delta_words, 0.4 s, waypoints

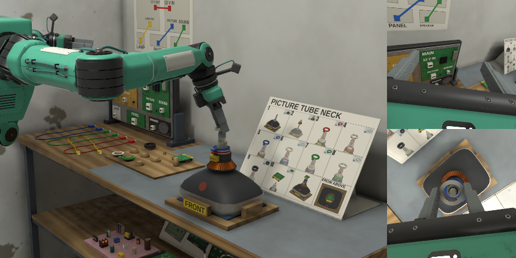R 81 393 1572, 34 94 9, 23 0 -97, 43. L -402 240 2256, 99 10 13, 13 2 -99, 110. Base. Camera 637, 0 25 97, 100 0 0

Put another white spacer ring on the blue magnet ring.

R down 33 close 10 L right 0 B500500500
